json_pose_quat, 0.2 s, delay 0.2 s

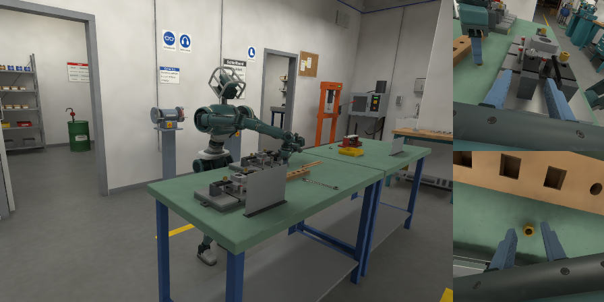R 601 -41 31, 0 1 -100, 33 -94 -1, 36. L 483 127 99, -12 -97 -20, -99 12 -1, 49. Base. Camera 1372 -1460 502, -65 73 -23, 74 67 3
{"right": {"position": [0.601, -0.041, 0.031], "rotation": [0.004, -0.986, -0.167, 0.000], "gripper": 0.036}, "left": {"position": [0.483, 0.127, 0.099], "rotation": [0.472, 0.512, -0.581, 0.421], "gripper": 0.049}, "base": [0.000, 0.000, 0.000]}

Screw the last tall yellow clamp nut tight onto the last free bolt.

{"right": {"position": [0.597, -0.041, 0.015], "rotation": [0.005, -0.988, -0.157, -0.002]}, "left": {"position": [0.483, 0.126, 0.099]}}
